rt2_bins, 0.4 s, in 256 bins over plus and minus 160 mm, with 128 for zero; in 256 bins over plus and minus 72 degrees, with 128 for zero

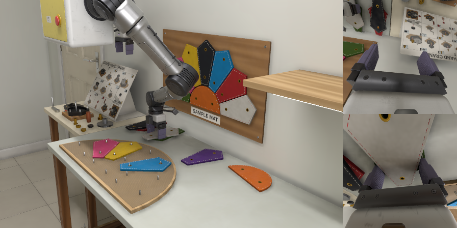R 337 -44 22, 0 0 -100, -1 -100 0, 85. L 346 254 378, 0 0 -100, 0 100 0, 94. Base. Camera -551 -1387 639, 56 77 -31, 81 -59 0

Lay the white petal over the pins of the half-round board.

0 125 125 142 128 128 126 60 128 128 128 128 128 128 0 128 128 128
